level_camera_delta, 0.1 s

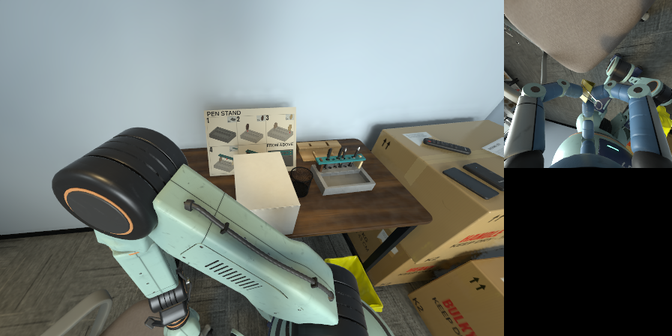R -173 738 48, 9 93 -37, 62 24 75, 15, tips 0 -17 132, 12 7 131, -13 8 131. Base. Head -58 42. Camera 1384, 0 67 74, 100 0 0

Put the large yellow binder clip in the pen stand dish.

R534455527486493499485t500503499i498499499m503497499 B500500500
